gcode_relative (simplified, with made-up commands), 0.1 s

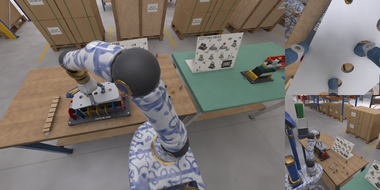R 374 344 204, -1 -1 -100, 99 12 -1, 72, tips 0 -48 146, 36 22 146, -35 22 146. Base. Camera 10 139 714, 54 -10 -83, -18 -98 0

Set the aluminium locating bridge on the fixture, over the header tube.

G91 G1 X-1.5 Y8.4 Z-8.3 A-0.3 B0.0 C-2.2 S57.6
